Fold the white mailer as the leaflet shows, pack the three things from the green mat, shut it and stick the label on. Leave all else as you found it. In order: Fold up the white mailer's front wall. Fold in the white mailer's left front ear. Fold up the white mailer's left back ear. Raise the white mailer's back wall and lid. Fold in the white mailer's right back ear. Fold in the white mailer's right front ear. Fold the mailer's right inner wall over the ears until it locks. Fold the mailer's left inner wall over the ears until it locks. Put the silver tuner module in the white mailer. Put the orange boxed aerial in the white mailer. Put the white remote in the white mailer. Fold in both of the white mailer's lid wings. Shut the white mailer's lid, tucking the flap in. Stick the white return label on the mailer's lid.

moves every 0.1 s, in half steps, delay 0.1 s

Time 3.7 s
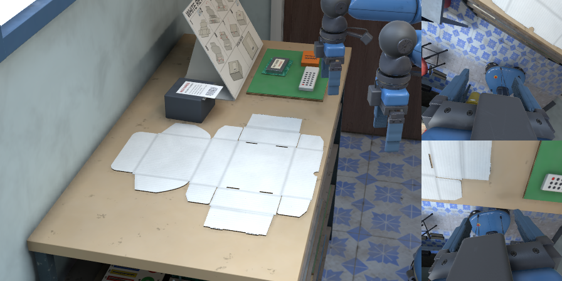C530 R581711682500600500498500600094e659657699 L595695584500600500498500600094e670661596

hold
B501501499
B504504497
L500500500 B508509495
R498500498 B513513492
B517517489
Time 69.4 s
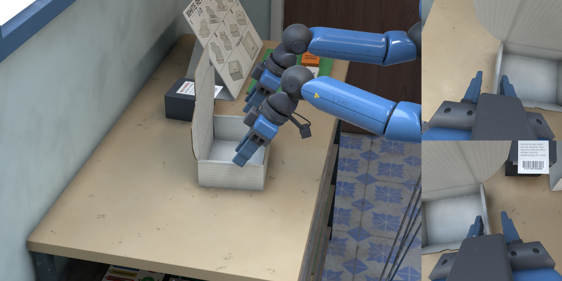C530 R527710662455588511516495599040e632667653 L517710593447584507521505598040e616668549

R544458589487500466500 L532460403506520492500
R542462585487500468500 L530462407504520494500
R527476554492500480500 L519476444502512496500
R512490520 L508490480
hold
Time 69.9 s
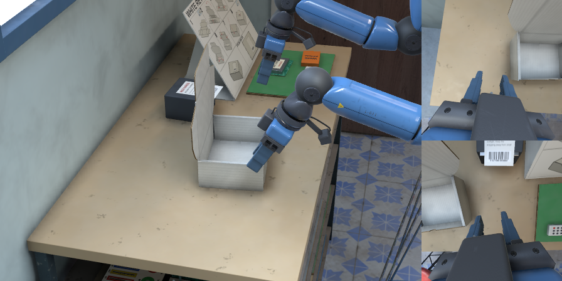C530 R535703678474596503515501599040e626666658 L523702575453586517534500594040e627667547

hold
hold
hold
hold
R502500502
hold
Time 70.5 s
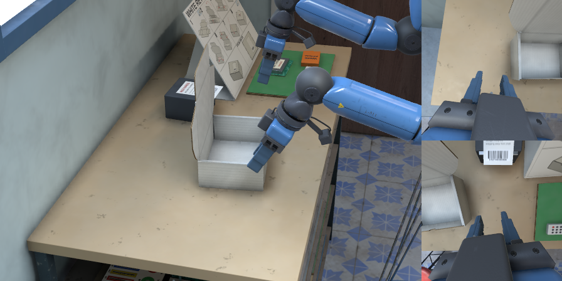C530 R535703678474597504515500599040e626666658 L523703575453587517533500594040e627667547

hold
hold
B500497505
B500490519
B500481537
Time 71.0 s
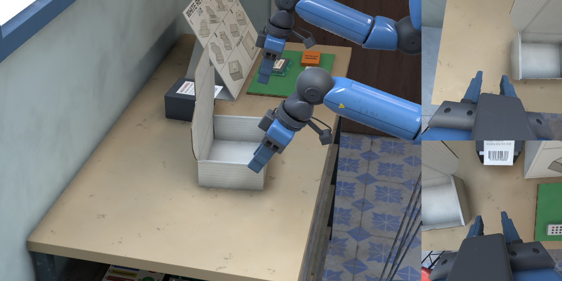C530 R534703678474597503514500599040e625666658 L523703574453587516532500595040e627667547

B501475550
B501473552
B501477544
B500485528
hold
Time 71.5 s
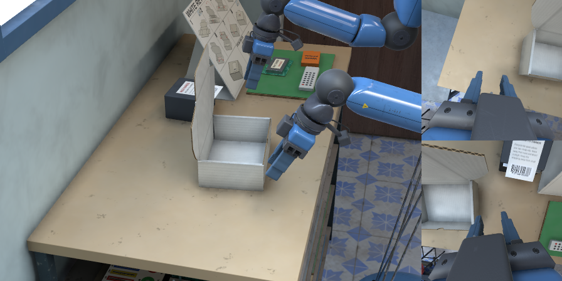C530 R525703670474596499497501600040e618666665 L531702566450587507516501599040e638667556

hold
hold
hold
hold
hold
